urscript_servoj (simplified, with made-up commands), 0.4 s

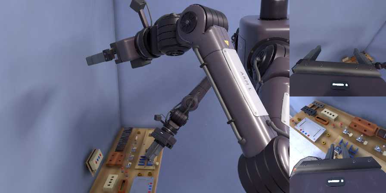R joints 14 72 -63 97 -3 5 -128, 452 -280 898, 57 48 -67, 65 -76 0, 22. L joints 24 67 21 139 -67 -4 -69, 473 194 1428, 80 -53 -29, -54 -84 5, 110. Torso joints 898. Base. Camera 260 1003 1592, 15 -94 -31, -99 -15 -3
right: servoj([0.2418, 1.2480, -1.1039, 1.6917, -0.0541, 0.0830, -2.2282])
right: rq_move(203)
left: servoj([0.4115, 1.1679, 0.3700, 2.4266, -1.1671, -0.0640, -1.2096])
left: rq_move(0)
set_torso([0.898])
set_base([0.000, 0.000, 0.0000])

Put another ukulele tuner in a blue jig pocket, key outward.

right: servoj([0.2593, 1.2945, -1.0893, 1.7454, -0.0890, 0.0702, -2.2045])
set_base([0.000, 0.000, 0.0001])
